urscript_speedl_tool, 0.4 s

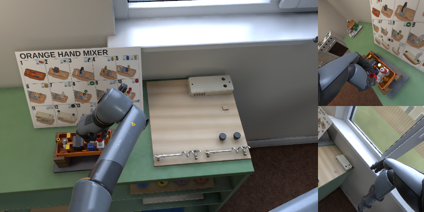R 522 606 579, 0 100 0, -40 0 92, 96, tips 17 -13 122, 29 106 123, 6 107 125, -18 107 121. L -161 839 417, 16 98 -7, 98 -17 -12, 12, tips 17 -34 123, 25 -63 125, 6 -62 124, -13 -42 57. Camera 1011, 3 84 53, 100 -4 0

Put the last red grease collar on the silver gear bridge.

speedl(in_tool([0.000, 0.000, 0.000, 0.00, 0.00, 0.00]), a=5) # right
rq_move(0) # right
set_thumb([0.000, 0.000, 0.000]) # right
set_index([0.000, 0.000, 0.000]) # right
set_middle([0.000, 0.000, 0.000]) # right
set_ring([0.000, 0.000, 0.000]) # right
speedl(in_tool([-0.002, -0.012, 0.001, 0.00, 0.01, -0.03]), a=5) # left
rq_move(255) # left
set_thumb([0.000, 0.000, 0.000]) # left
set_index([0.000, 0.000, 0.000]) # left
set_middle([0.000, 0.000, 0.000]) # left
set_ring([0.000, 0.000, 0.000]) # left
